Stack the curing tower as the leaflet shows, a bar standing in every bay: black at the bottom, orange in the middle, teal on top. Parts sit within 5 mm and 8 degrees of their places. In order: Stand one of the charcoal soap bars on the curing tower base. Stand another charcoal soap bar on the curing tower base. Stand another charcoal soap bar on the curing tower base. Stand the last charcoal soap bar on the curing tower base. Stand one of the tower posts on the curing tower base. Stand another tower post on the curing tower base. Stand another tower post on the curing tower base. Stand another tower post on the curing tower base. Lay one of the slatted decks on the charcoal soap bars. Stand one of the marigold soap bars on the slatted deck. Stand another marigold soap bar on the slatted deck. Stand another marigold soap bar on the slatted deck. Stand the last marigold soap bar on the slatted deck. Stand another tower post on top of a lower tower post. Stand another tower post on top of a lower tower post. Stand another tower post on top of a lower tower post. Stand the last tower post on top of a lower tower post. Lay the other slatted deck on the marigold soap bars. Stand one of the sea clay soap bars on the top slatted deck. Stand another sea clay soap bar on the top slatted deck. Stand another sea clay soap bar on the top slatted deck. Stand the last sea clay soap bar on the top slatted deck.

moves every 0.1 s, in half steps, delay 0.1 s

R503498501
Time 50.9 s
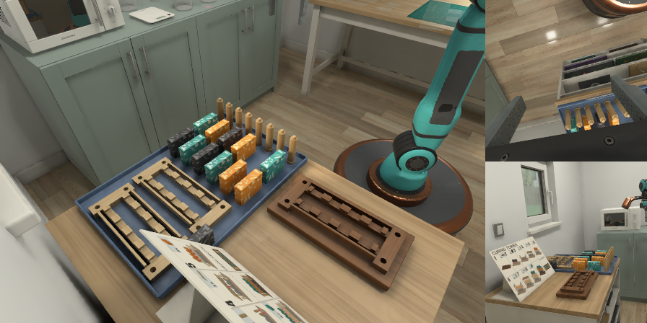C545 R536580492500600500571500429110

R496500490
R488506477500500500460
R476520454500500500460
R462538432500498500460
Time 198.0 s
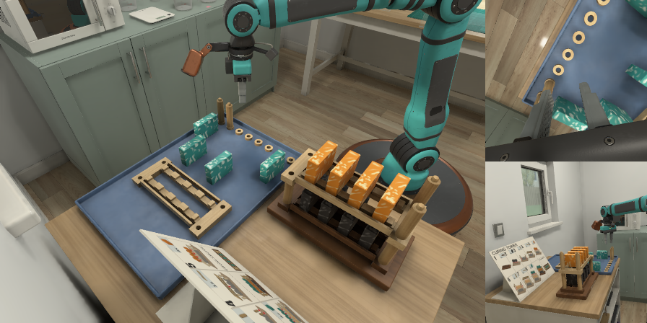C545 R499619438501600499505499400035

R458536550
R478522526
R493508511
hold
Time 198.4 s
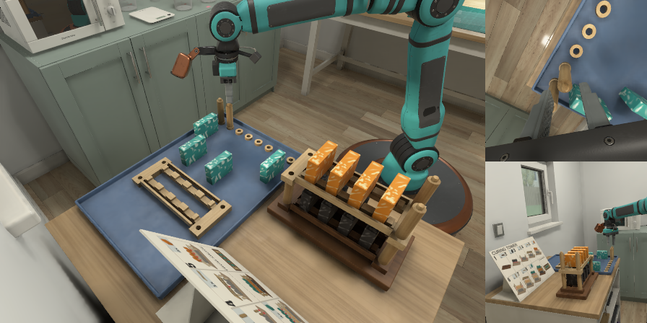C545 R490626448501600499505499400035

hold
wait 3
R503498498
R505496497
hold
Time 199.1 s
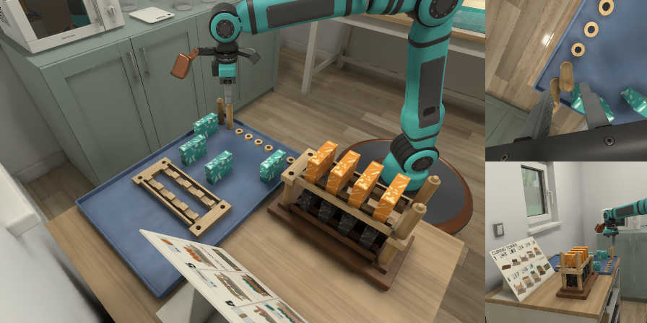C545 R490626449500600500505500400035

hold
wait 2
R502514499
R500530500
R500550500
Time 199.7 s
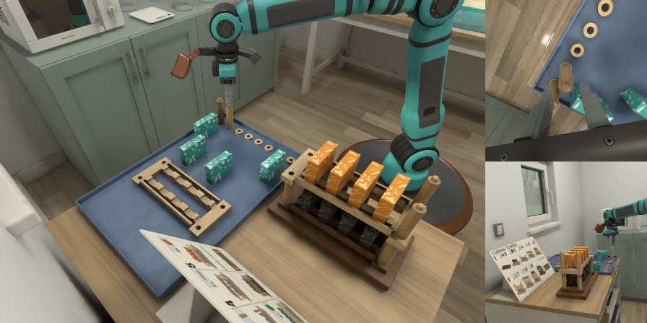C545 R490627448500600500505500400035

R501558502
R503552501
R504538500
R503518501
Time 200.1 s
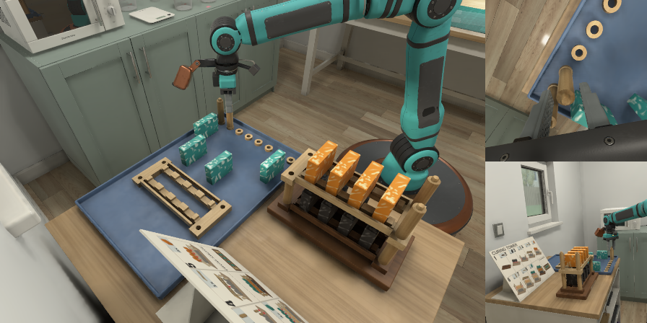C545 R490636448500600500505500400035

hold
R503498501
R502496499501500502465
hold
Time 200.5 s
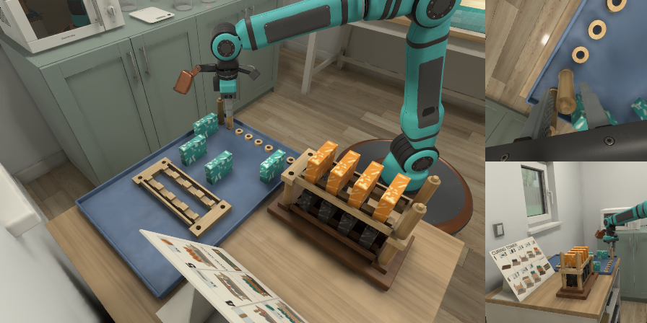C545 R490639448500600500505500400035

hold
R503498501
R503494501
R504482500
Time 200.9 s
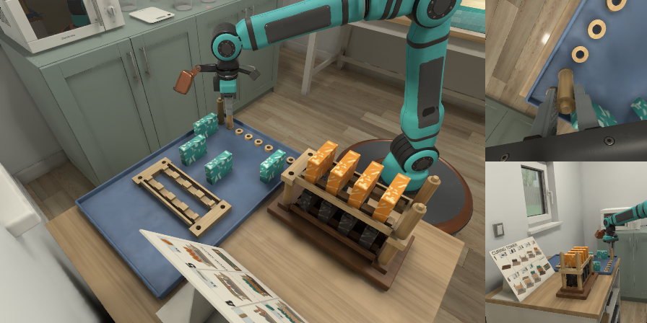C545 R490639448500600500505500400021

R506464491
R517448468
R530440439
R541438412
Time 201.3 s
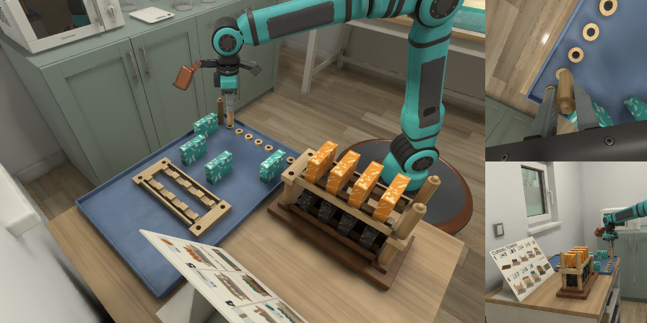C545 R491633445500600500505500400021

R548436396
R551436390
R552438389
R552440389499498498500
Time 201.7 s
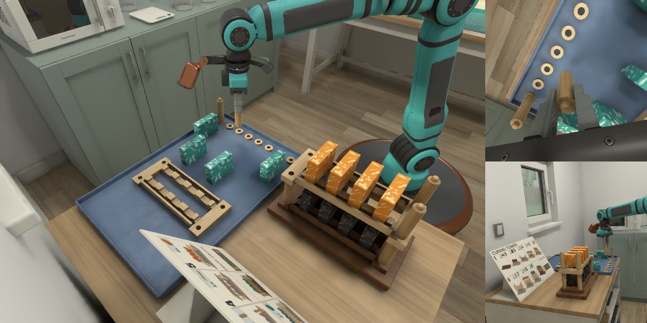C545 R499623428499600501505501400021

R552440389
R551442387
R553444386
R553446386
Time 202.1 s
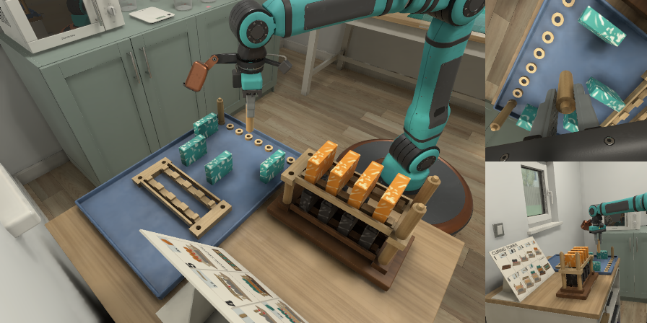C545 R507613409500600501506501400021

R555446385
R554448383
R554452383
R554456383
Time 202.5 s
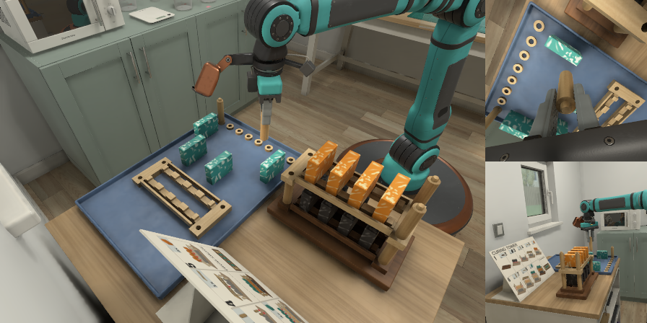C545 R516605389500600501506501400021

R555462382498498501500
R555470385
R550482392
R538500419
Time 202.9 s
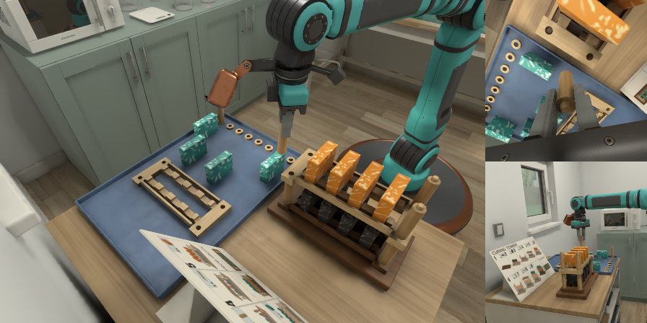C545 R525599369499600500507500400021

R525514446499500498500
R513516475
hold
hold
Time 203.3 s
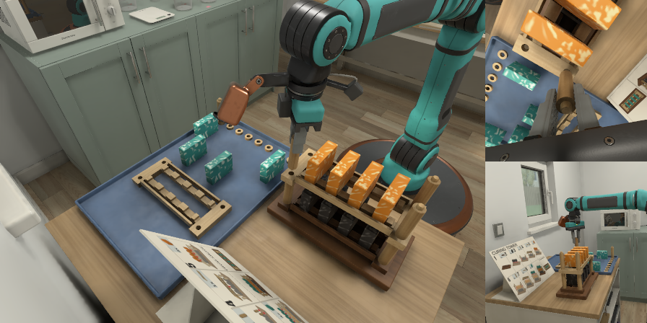C545 R529601360500600500507500400021

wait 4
R501498502
hold
hold
R501506502
R501512502
R501518502
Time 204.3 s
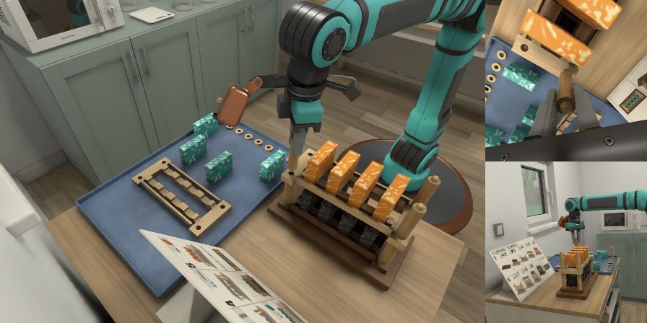C545 R529601360500600500507500400021

R501516502
R503516501
R503516501
hold
